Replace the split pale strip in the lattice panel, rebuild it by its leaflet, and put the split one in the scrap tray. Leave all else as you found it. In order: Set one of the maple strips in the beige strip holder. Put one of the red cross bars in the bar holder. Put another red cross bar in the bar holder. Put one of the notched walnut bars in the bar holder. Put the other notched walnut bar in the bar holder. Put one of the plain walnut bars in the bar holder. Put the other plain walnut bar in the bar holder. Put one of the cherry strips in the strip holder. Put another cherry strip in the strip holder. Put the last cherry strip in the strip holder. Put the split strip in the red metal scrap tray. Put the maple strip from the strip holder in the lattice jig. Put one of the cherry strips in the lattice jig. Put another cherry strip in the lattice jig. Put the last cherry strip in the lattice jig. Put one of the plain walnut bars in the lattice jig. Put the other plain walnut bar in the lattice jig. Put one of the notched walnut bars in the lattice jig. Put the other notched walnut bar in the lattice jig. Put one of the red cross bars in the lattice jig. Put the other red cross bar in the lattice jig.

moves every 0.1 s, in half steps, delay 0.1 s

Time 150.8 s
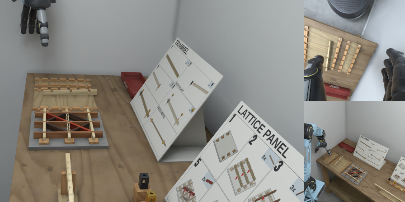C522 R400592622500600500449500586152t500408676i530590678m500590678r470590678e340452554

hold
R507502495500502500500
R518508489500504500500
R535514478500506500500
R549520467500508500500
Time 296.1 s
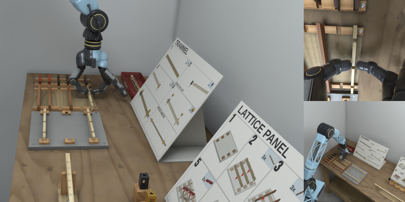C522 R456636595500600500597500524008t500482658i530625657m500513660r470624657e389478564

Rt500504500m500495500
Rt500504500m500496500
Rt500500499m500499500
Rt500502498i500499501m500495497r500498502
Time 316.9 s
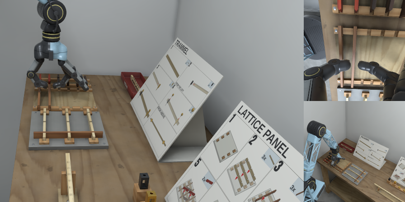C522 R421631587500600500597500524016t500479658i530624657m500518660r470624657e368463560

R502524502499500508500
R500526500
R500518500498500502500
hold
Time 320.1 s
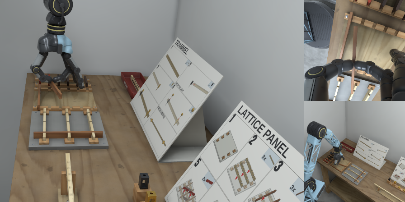C522 R425623579496600498585504553000t500486659i530596676m500510660r470596676e366460551

R516500465500464498500
R517500467500464500500
R516500465500464500500
R516500465500464498500
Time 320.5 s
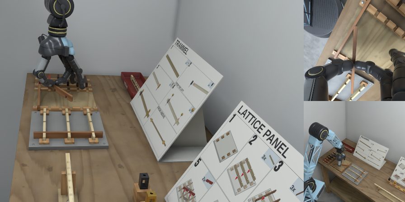C522 R429623571497600498567504574000t500486659i530596676m500510660r470595676e367461546

R516500465502464498500
R516500465502464500500
R516500463500464500500
R516500465500464500500
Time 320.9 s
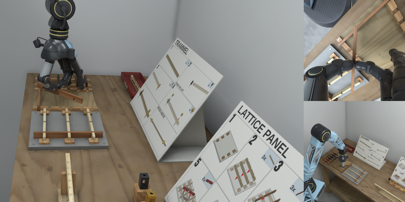C522 R432623563499600498545502589000t500486659i530596676m500510660r470595676e368461540

R515500467502464500500
R516500465502464498500
R518500464500464498500
R516498465500464500500
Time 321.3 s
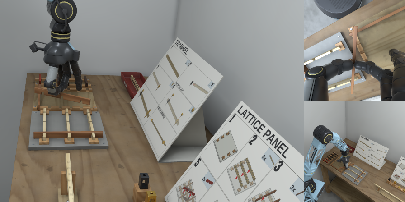C522 R435623557500600499522501598000t500486659i530596676m500510660r470595676e369462535

R516500465502464500500
R516500463502464500500
R516500465502464500500
R515504469500468500500
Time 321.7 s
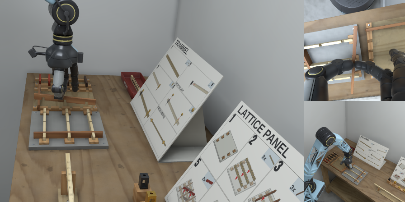C522 R439623548500600500491500600000t500486659i530596676m500510660r470595676e370463526

R512512474500474500500
R507520484500482500500
R505526491
R502518498500498500500
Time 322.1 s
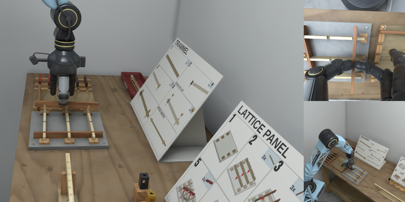C522 R441627544500600500477500597000t500486659i530596676m500510660r470595676e374466522

hold
R498500500
hold
hold
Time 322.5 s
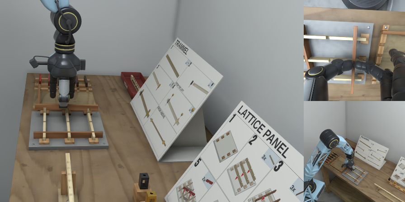C522 R441628544500600500477500597000t500486659i530596676m500510660r470595676e375466522

R500504500498500498500
R500508500493500497500
R500510502
R500510502
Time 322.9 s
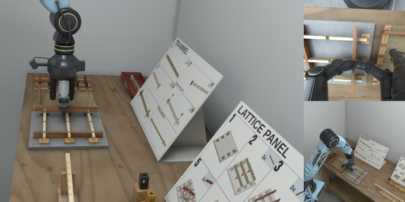C522 R441629545501600497477503597000t500486659i530596676m500510660r470595676e376467525

R500510498
R500510498
R500510500
R500508500
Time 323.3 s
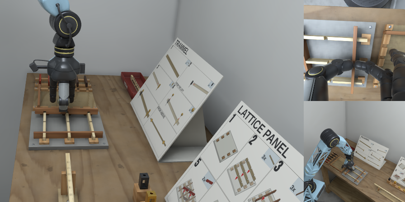C522 R441631544501600497477503597000t500486659i530596676m500510660r470595676e377468525

R500508500
R500506500
R500508500
R500510500
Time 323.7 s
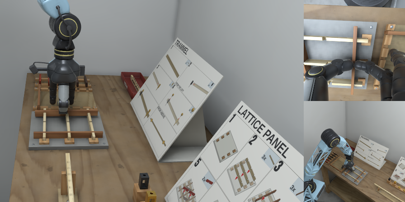C522 R441633544501600497477503597000t500486659i530596676m500510660r470595676e379468525

R500510500
R500508500
hold
hold
Rt500505497m500493496
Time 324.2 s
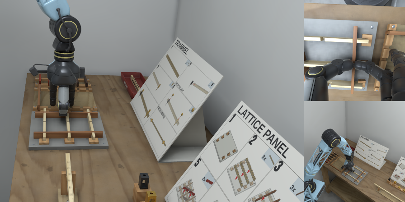C522 R441634544501600497477503597001t500486659i530596676m500510660r470595676e380469525

Rt500500501m500499500
Rt500499500m500501500
hold
Rt500498500m500502500
Rt500498500m500502500
Rt500494500i500502499m500506500r500502499
Rt500494500i500510495m500508500r500511495
Ri500521487m500506500r500522487
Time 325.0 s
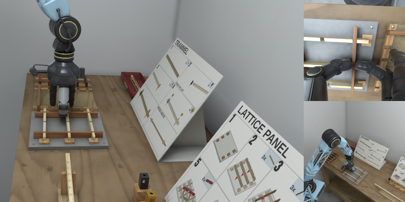C522 R441635544501600497477503597008t500482659i530598675m500514660r470596676e380469525

Rt500498499r500518489
Ri500514490r500512492
Ri500510492r500509493
Ri500507494
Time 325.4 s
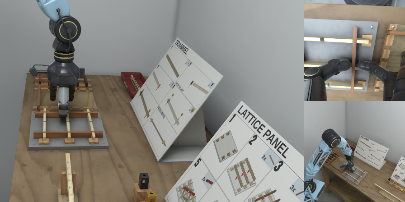C522 R441635544501600497477503597016t500479658i530618662m500518660r470617663e380469525

hold
R500492500i500502498r500505496
R500478500r500504496
R497466505500504500500i500501499
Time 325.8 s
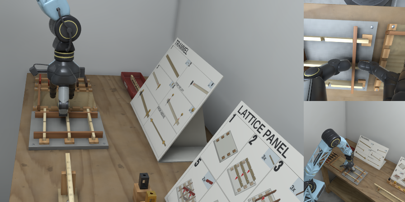C522 R441634544501600497477503597016t500479658i530624658m500518660r470622659e379469525

R492456514500512500500e466480502
R486462523500524502500
R480478528500532502500
R477494532502536500500
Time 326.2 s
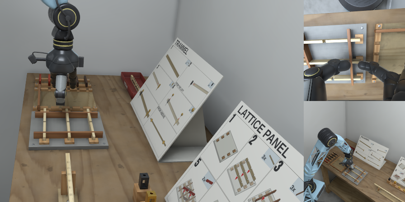C522 R439626547500600497489503599016t500479658i530624657m500518660r470625657e373465526

R476500535502536500500
R475498533500536500500
R477500532500536502500
R475500533500536502500
